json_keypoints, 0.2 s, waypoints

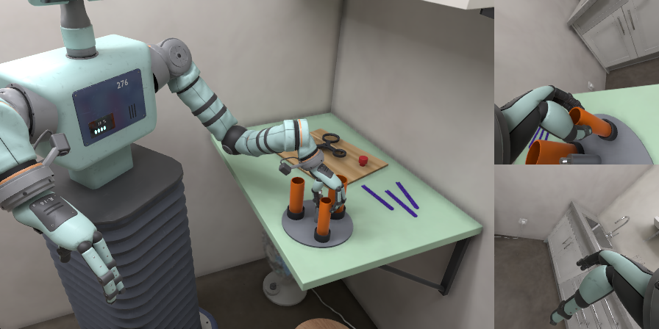R 444 -343 358, 0 0 -100, 100 0 0, 81, tips 13 -10 103, 18 89 104, 3 90 105. L 540 234 114, 0 -1 -100, -99 -17 0, 24, tips 13 -19 105, 21 -55 106, 5 -55 106. Base. Camera 790 -504 721, -47 70 -54, 84 55 -1
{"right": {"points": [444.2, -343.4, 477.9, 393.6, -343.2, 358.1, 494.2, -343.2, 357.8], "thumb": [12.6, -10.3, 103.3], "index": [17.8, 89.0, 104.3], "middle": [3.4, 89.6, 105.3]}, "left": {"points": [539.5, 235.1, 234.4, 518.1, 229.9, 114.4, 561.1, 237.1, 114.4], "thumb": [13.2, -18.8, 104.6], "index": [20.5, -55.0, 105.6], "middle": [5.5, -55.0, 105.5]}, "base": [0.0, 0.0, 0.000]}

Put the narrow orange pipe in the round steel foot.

{"right": {"points": [444.0, -343.9, 477.8, 393.5, -343.8, 357.8, 494.1, -343.8, 357.7]}, "left": {"points": [539.9, 233.3, 230.3, 524.9, 230.8, 110.3, 554.3, 235.7, 110.2], "thumb": [15.4, -38.7, 99.3], "index": [19.2, -45.4, 102.5], "middle": [5.3, -46.7, 101.9]}, "base": [-0.1, 0.0, -0.001]}
